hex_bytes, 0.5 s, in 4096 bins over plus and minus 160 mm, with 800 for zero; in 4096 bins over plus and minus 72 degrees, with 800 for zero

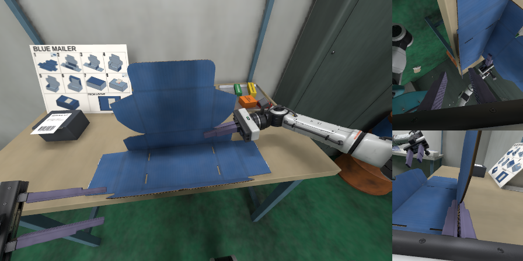R 38 359 361, -97 21 -13, -13 1 99, 3. L -212 329 108, 82 44 35, -12 -47 88, 50. Base. Head -7 44. Camera 416, 0 69 72, 100 0 0

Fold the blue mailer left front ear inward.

800800800800800800FFF9C95E08DC8008008009C5800800800800800
